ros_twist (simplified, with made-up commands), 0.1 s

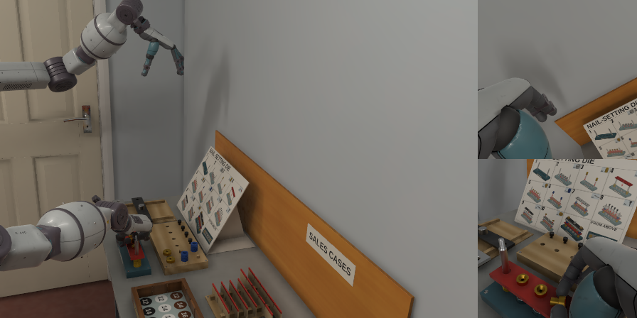R 580 -204 65, -5 44 -90, 98 19 4, 4, tips 24 40 132, 27 74 134, 9 54 87. L 800 131 587, 0 0 -100, -100 0 0, 119, tips 22 14 152, 30 -130 154, 6 -130 154. Base. Camera 236 -1608 888, 44 83 -34, 89 -45 5

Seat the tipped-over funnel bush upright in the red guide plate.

right_twist: {linear: {x: 0.000, y: 0.000, z: 0.000}, angular: {x: 0.00, y: 0.00, z: 0.00}}
right_gripper: {position: 0.000}
right_thumb: {thumb_x: 0.000, thumb_y: 0.000, thumb_z: 0.000}
right_index: {index_x: 0.000, index_y: 0.000, index_z: 0.000}
right_middle: {middle_x: 0.000, middle_y: 0.003, middle_z: -0.015}
left_twist: {linear: {x: 0.000, y: 0.000, z: 0.000}, angular: {x: 0.00, y: 0.00, z: 0.00}}
left_gripper: {position: 0.119}
left_thumb: {thumb_x: 0.000, thumb_y: 0.000, thumb_z: 0.000}
left_index: {index_x: 0.000, index_y: 0.000, index_z: 0.000}
left_middle: {middle_x: 0.000, middle_y: 0.000, middle_z: 0.000}
cmd_vel: {linear: {x: 0.000, y: 0.000}, angular: {z: 0.00}}
